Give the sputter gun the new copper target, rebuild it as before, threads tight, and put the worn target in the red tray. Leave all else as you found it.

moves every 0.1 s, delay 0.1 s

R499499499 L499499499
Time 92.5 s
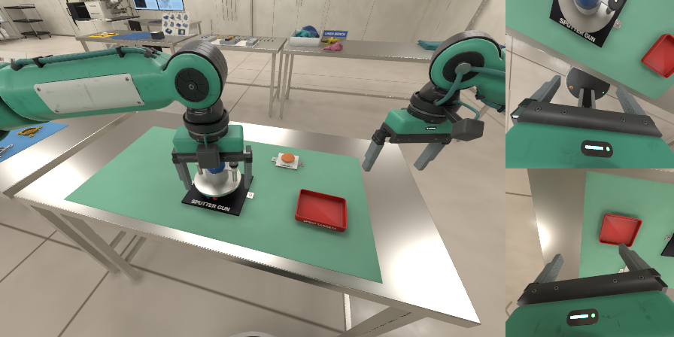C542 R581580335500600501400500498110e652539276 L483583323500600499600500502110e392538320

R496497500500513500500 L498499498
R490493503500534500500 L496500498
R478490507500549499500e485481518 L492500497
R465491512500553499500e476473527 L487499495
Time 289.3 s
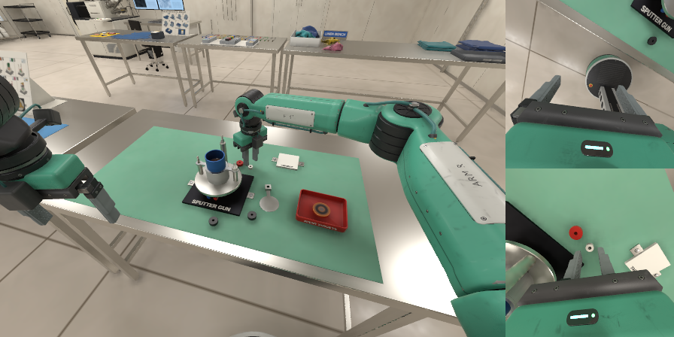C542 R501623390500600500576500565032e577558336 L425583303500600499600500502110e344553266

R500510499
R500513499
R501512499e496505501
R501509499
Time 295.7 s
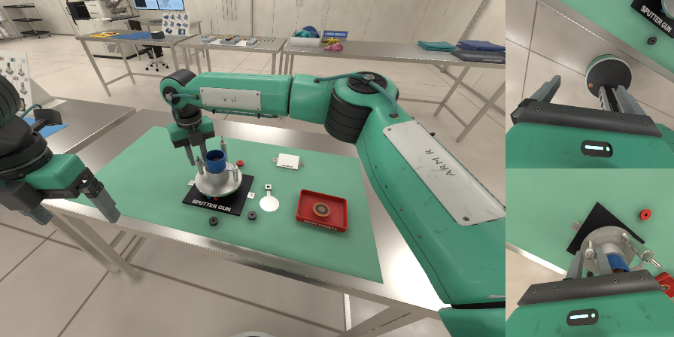C542 R461602368500600500587500549027e549543334 L425583303500600499600500502110e345553266

R502462496500480500500
R504458490500466500513
R509465478500457501500
R513482467500452500500
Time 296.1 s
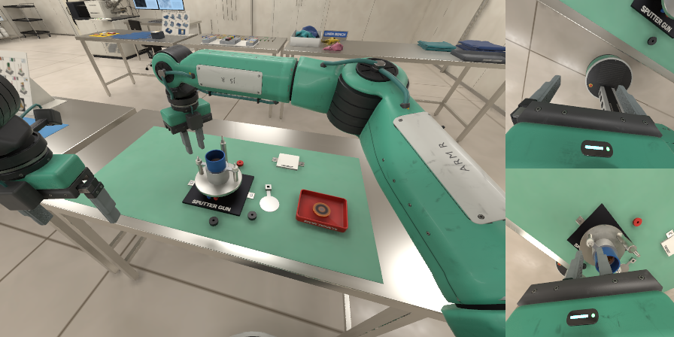C542 R462587365500600500565500576027e552537333 L425583303500600499600500502110e345553267

R516504461500450500500
R516522459499450500500
R515533461499451500500
R514537464499451500500
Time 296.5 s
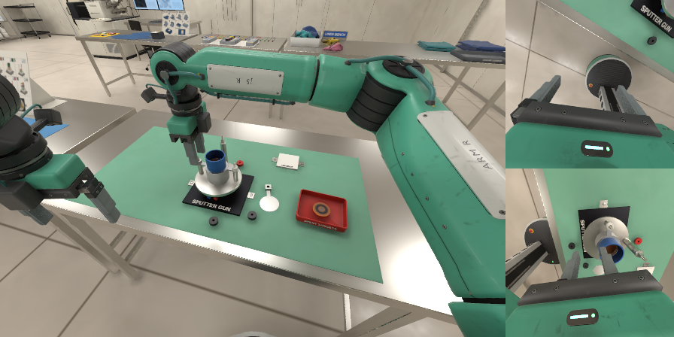C542 R468590350500600500498500600040e561542335 L425583303500600499600500502110e344553267

R513540467499451500500
R511542470500451500500
R510544474500451501500e507525503
R508542480499450500500
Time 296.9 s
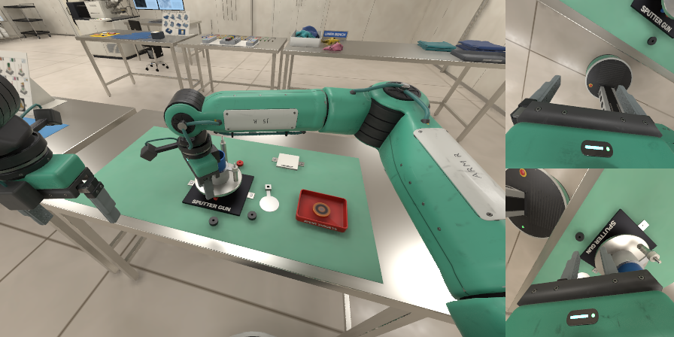C542 R472608336500600500432500574040e566553337 L425583303500600499600500502110e344553267

R505534488499450500500
R502524494500458500500
R502511498500477500500
hold
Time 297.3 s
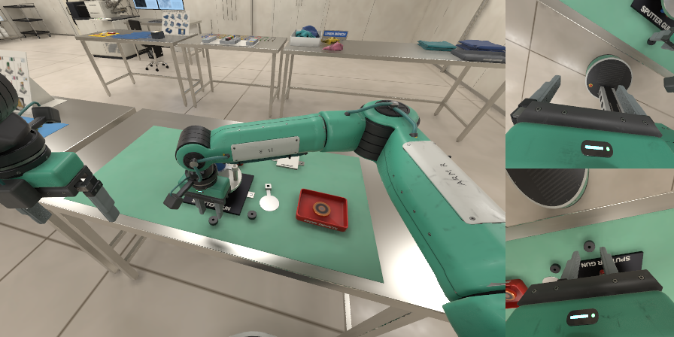C542 R474620332500600500403500522040e567558337 L425582303500600499600500502110e344553267

R501499499
hold
R501501499
R501506499
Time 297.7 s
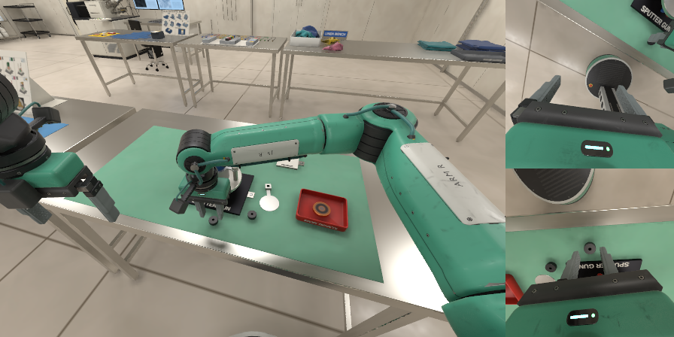C542 R474621332500600499401501517040e567559337 L425582303500600499600500502110e345553267

R501511499
R501513499
R501511499
R501508498
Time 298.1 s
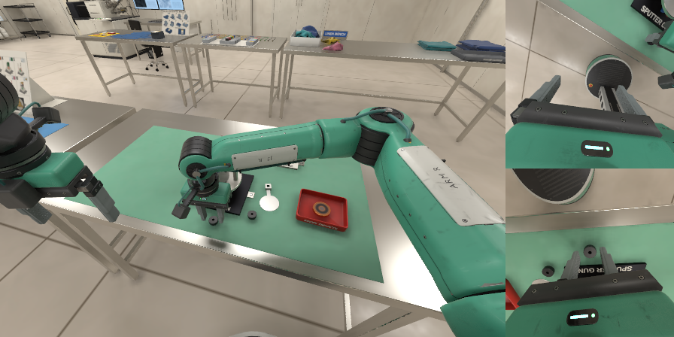C542 R474626332501600499401501517040e566561337 L425582303500600499600500502110e345553267

R501505499
hold
hold
R500499499500500501460
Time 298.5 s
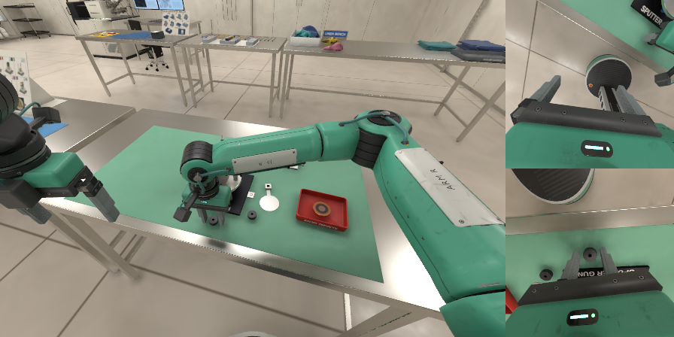C542 R474628332500600499401501517040e566563337 L425582303500600499600500502110e345553267

hold
R501499499
hold
hold
hold
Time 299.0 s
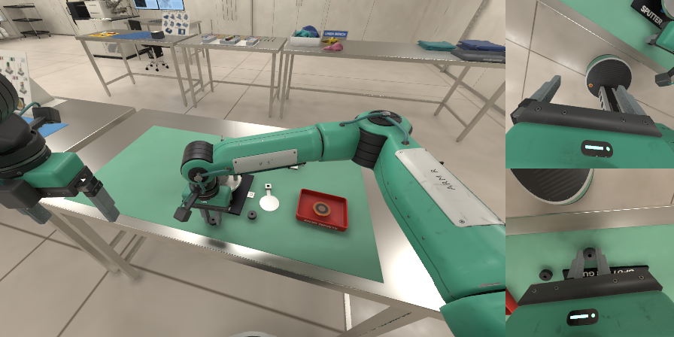C542 R474628332500600499401500517023e567563337 L425582303500600499600500502110e345553267

R501489499500490500500
R501476501500481500500
R499462505500477500500
R497454509500477500500
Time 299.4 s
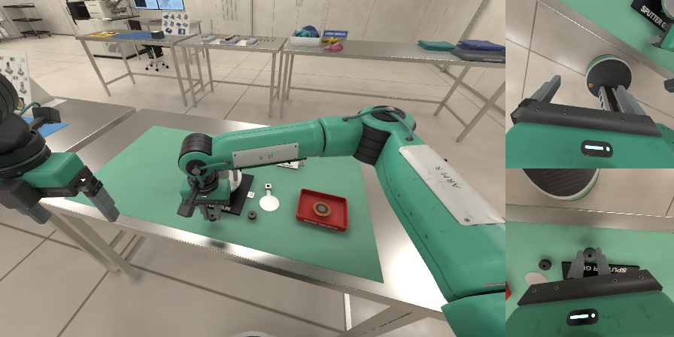C542 R474619333500600499400500495023e567559337 L425582303500600499600500502110e344553267

R495450515500477500500
R493451521500477500500
R490455528501476500500
R488460534501476500500
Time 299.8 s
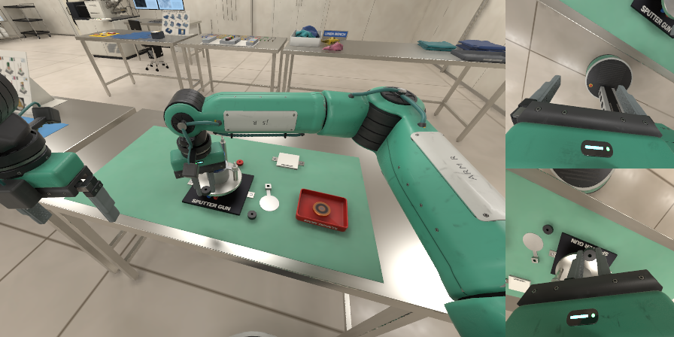C542 R471601340500600499406500465023e565551337 L425582303500600499600500502110e344553267

R486466539500477500500
R485473543500477501500
R485486545501477501500
R486500542501478501500
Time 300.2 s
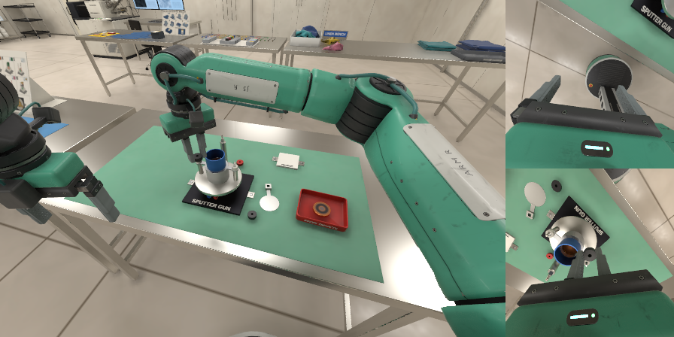C542 R465588357500600498424499436023e556546335 L425582303500600499600500502110e345553267

R490513528501481500500
R496520513501486500500
R500515503
R501505500501498501500
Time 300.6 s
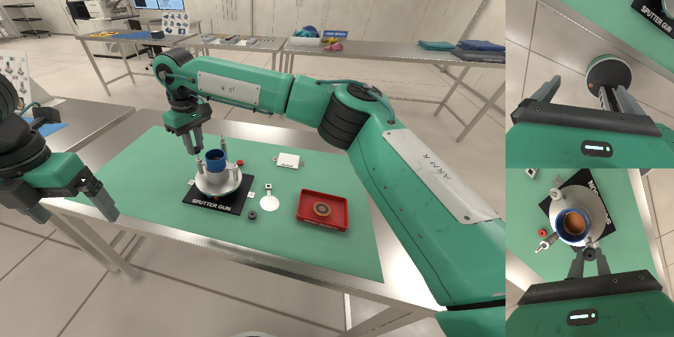C542 R461594368501600499441500419023e548549335 L425582303500600499600500502110e345553267

R501500499
hold
hold
hold
hold
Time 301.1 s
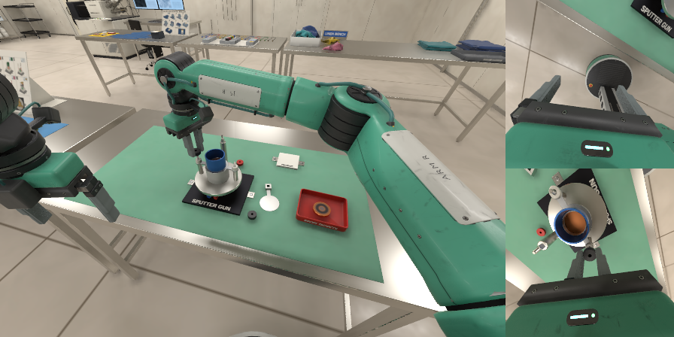C542 R461594368500600500442500419023e548550335 L425582303500600499600500502110e345553267

R501501499
R501503499
R501504498
R501504499
R501505499
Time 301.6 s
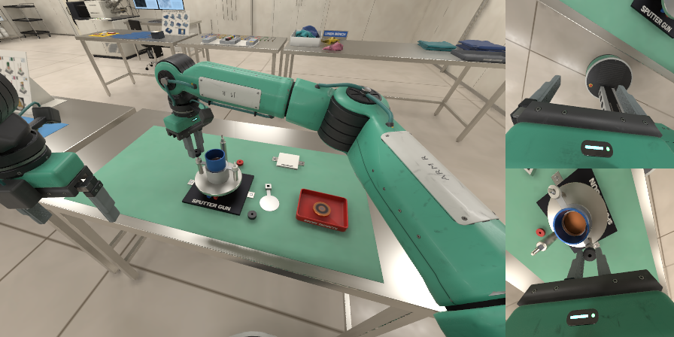C542 R461595368500600500442500419023e548551335 L425582303500600499600500502110e345553267

R501505499
R501504499
R501504499
hold
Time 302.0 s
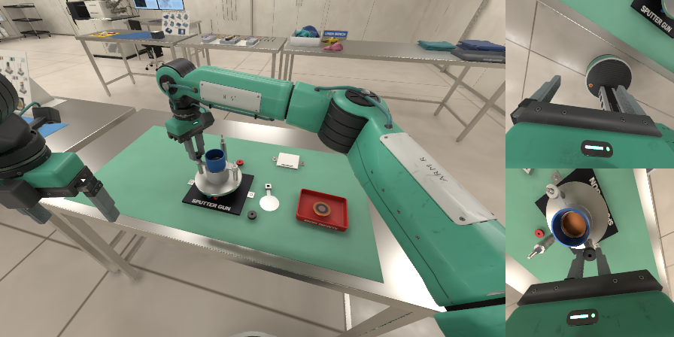C542 R461598368500600500442500419023e548551335 L425582303500600499600500502110e345553267

hold
hold
R501501499500523500500
R501501499500546500500e498496500
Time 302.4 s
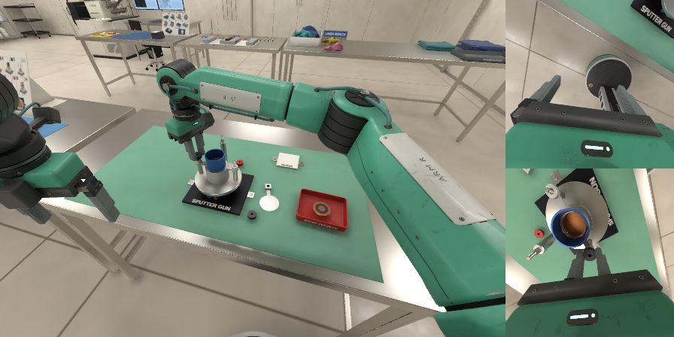C542 R461598368500600500433500426023e548551335 L425582303500600499600500502110e344553267

R501501499500557500500
R501501499500558500500
R501501499500558499500
R501502499500557499500
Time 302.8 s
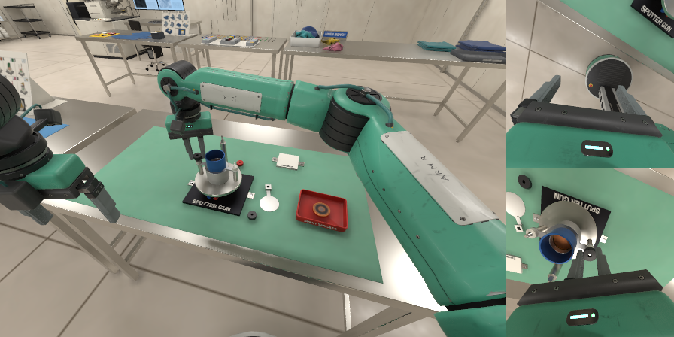C542 R461598368500600500401500489023e549550335 L425583303500600499600500502110e344553267

R501502499500557500500
R501502499500558500500
R501502499500558499500
R501501499500558499500
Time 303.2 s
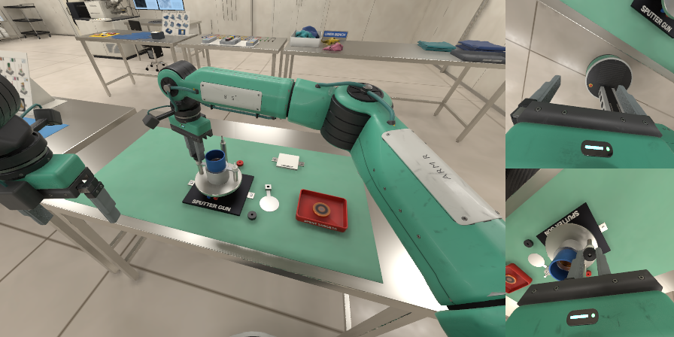C542 R461599368500600500425500567023e549549335 L425583304500600499600500502110e344553267

R501502499500558500500
R501502499500558500500
R501502499499557500500
R501502498499557500500
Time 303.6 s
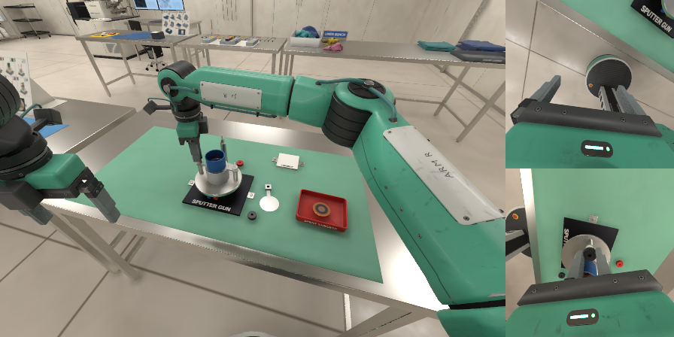C542 R461599368499600500500500600023e549547335 L425583304500600499600500502110e344553267

R501502498500558499500
R501502498500558499500
R501502498499557500500
R501502498499557500500
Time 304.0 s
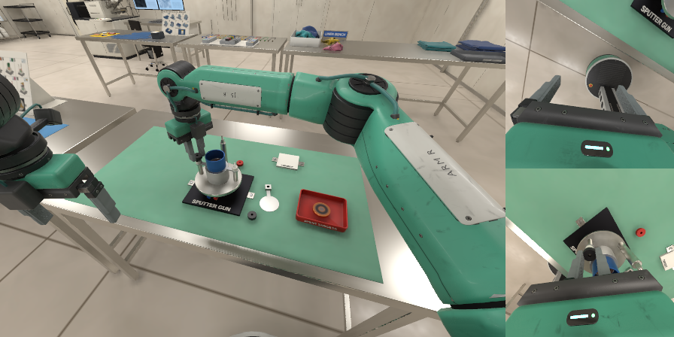C542 R461599368499600501580500560023e549545334 L425583303500600499600500502110e344553267

R501502498500558500500
R501502498500558499500
R501502498499558499500
R501502498499558500500e496492498
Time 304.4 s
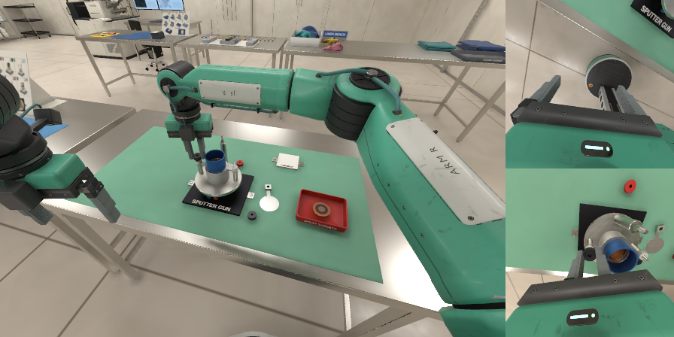C542 R461599368500600501600500490023e549543334 L425583303500600499600500502110e344553267

R501502498500557500500
R501502498500557499500
R501502498499558499500
R501502498499556500500
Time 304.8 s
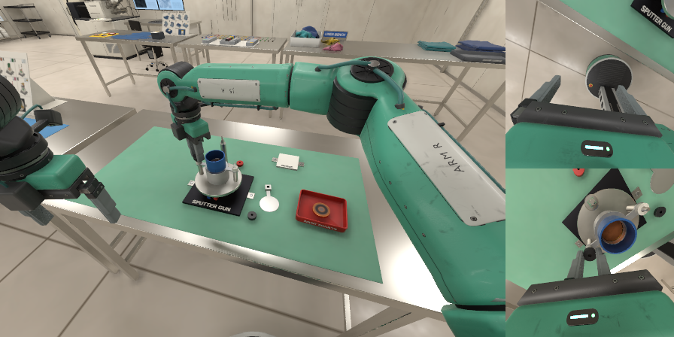C542 R461599368500600501551500414023e548538333 L425583303500600499600500502110e344553267

R501502498500548500500
R501502498500537499510
R501502498499521499509
R501501498500508500500
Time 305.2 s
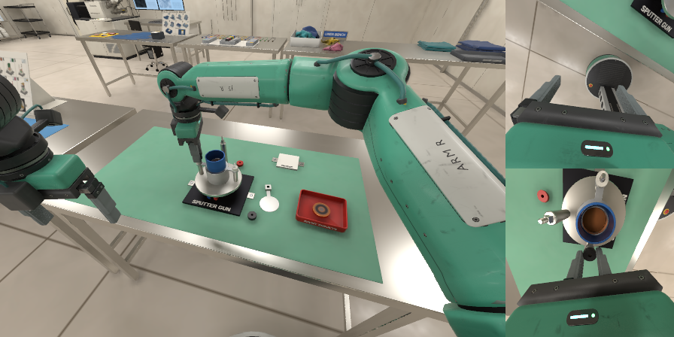C542 R461599368501600500501500400033e547536332 L425583303500600499600500502110e344553267

R501499499
R501498499500496500500
R501498499500477500500
R501499499500457500500
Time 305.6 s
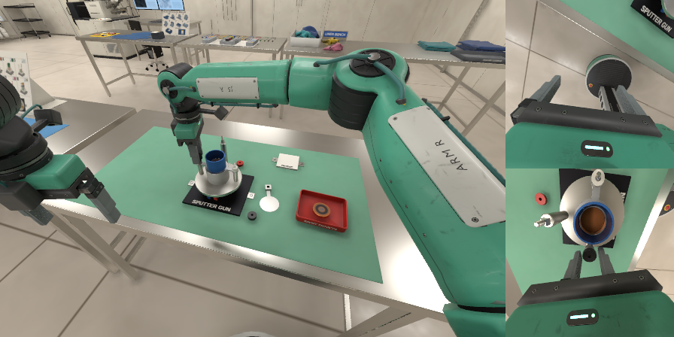C542 R461599368500600500512500401032e547536332 L425583303500600499600500502110e345553267

R501499499500447500500
R501499499500444501500
R501499499500444501500
R501499499500444500500
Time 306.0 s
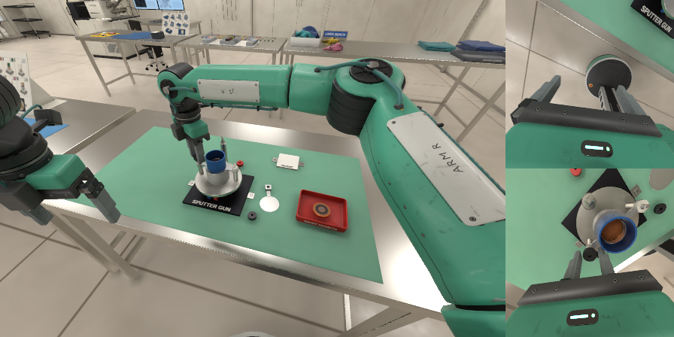C542 R461599368500600500573500431032e548539333 L425583303500600499600500502110e345553267

R501499499500444500500
R501499499500444501500
R501499499500444501500
R501499499500445501500
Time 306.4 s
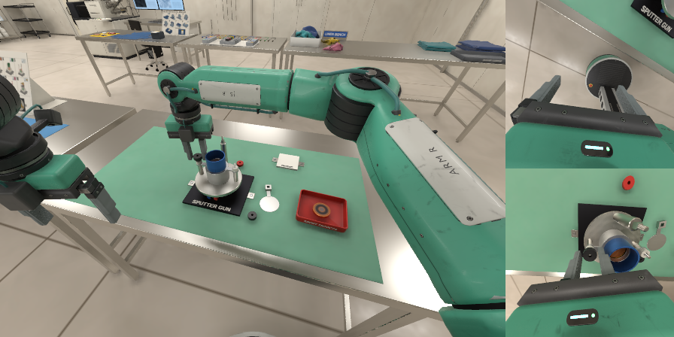C542 R461599368500600500600500506032e549543334 L425583303500600499600500502110e345553267

R501499499500445501500
R501499499501444501500
R501499498501444500500
R502499498500444500500
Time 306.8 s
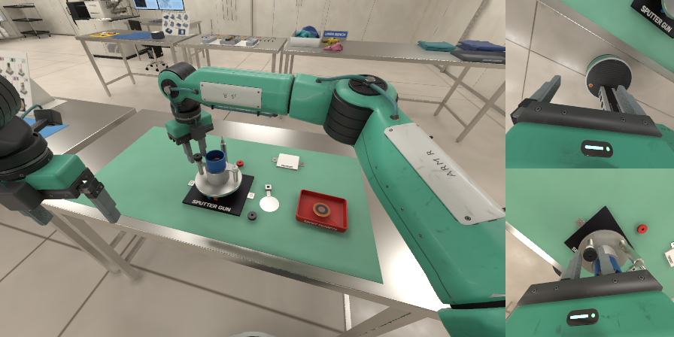C542 R461599368499600500564500577032e549545334 L425583303500600499600500502110e345553266

R501498499500444500500
R501499500500444501500
R501499499500444501500
R501499499500445500500
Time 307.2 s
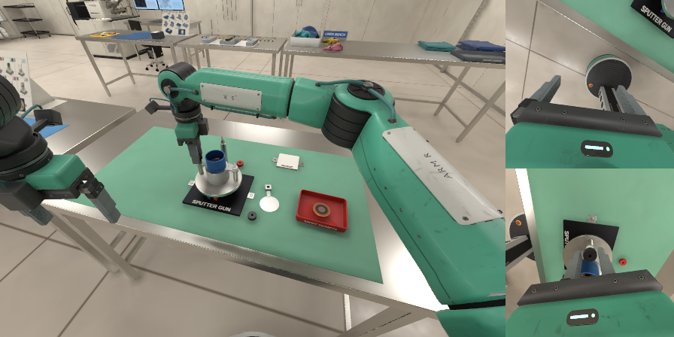C542 R461599368499600500487500599032e549548335 L425583303500600499600500502110e345553267

R501499499500445500500
R501499499500444500500
R501499499500444501500
R501498498500448501500
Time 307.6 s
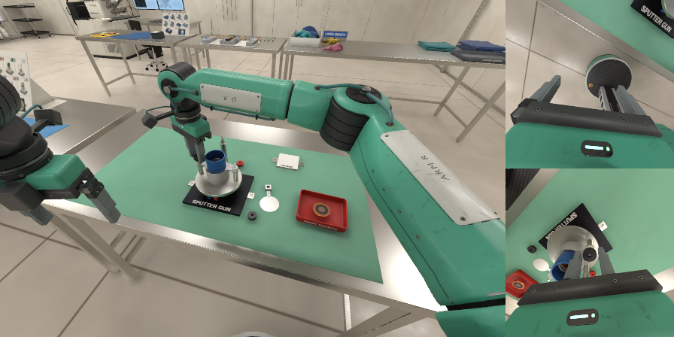C542 R461599368500600500419500559032e549550335 L425583303500600499600500502110e345553266

R502499499500467500500
R501499499500487500500
hold
R501499498500500500468
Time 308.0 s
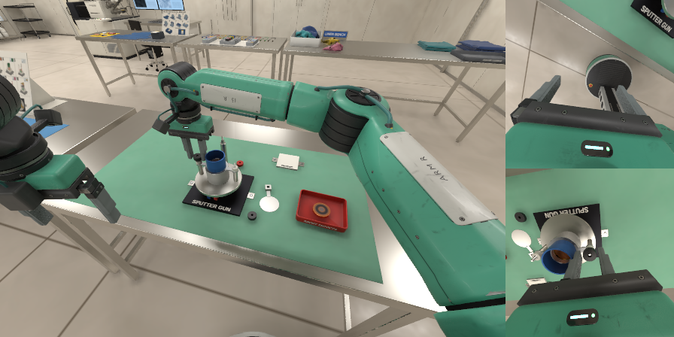C542 R461599368500600499403500522032e549551335 L425583303500600499600500502110e345553266

hold
R501499499
hold
R501499499500504500500
R501499499500524500500
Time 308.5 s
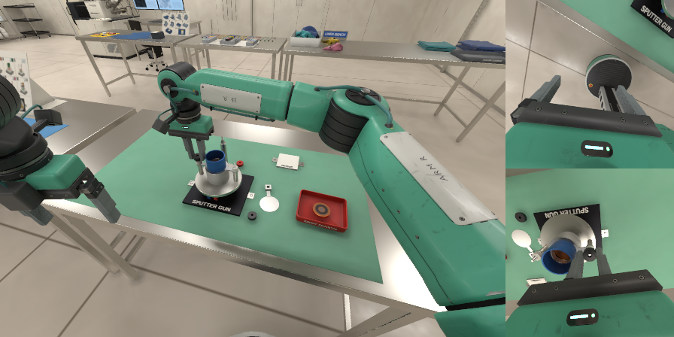C542 R461599368500600499403500522025e549551335 L425583303500600499600500502110e344553266

R501499499500545500500
R501499499500555500500
R501499499500556499500
R501499499500557499500e498493498
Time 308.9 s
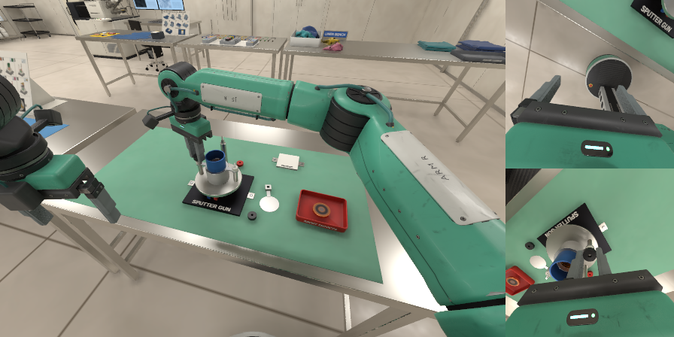C542 R461599368499600499428500569025e549550335 L425583303500600499600500502110e344553266

R501499499500557499500
R501499499500557500500
R501499499500557500500
R501499498500557500500
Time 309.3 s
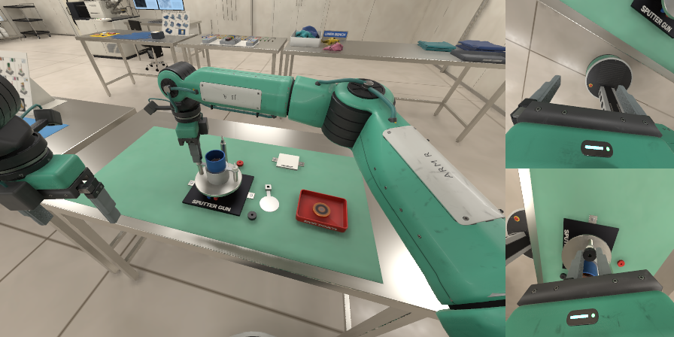C542 R461599368499600500503500600025e549547335 L425583303500600499600500502110e344553267

R501499498500557499500
R501499498500557499500
R501499498500557500500
R501499498500557500500
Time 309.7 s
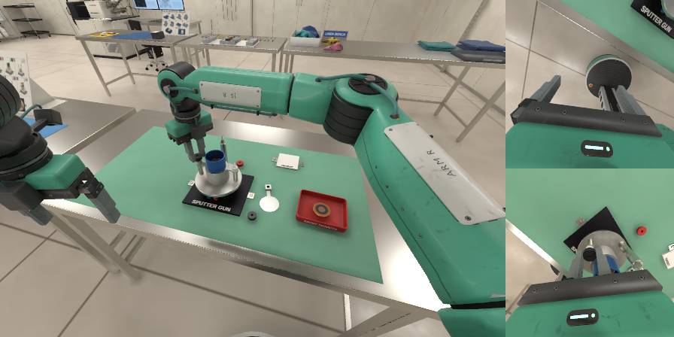C542 R461599368500600500576500565025e549545334 L425583303500600499600500502110e344553266

R501499498500557499500
R501499498500557499500
R501499498500557499500
R501499498500557499500
